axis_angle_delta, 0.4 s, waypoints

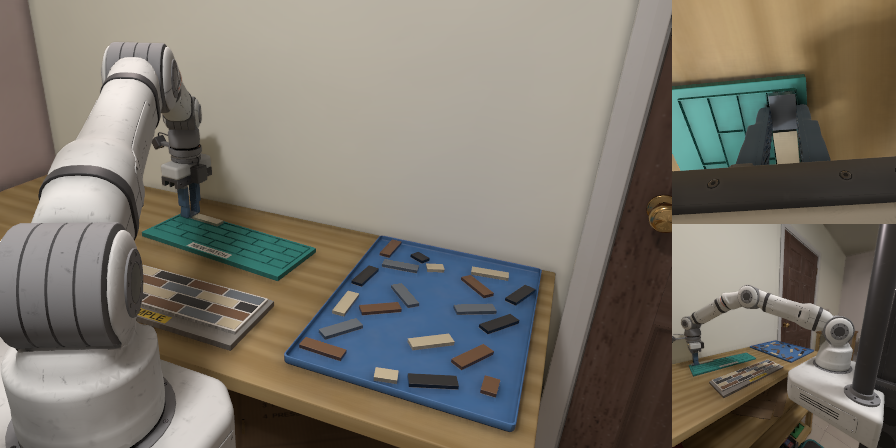R 698 356 28, 1 0 -100, 99 -10 1, 21. Base. Camera -263 -399 549, 84 34 -42, 39 -92 4

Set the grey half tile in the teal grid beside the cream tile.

position: -0.1 0.0 0.0; gripper: 3.6
base: 0.0 0.0 0.0
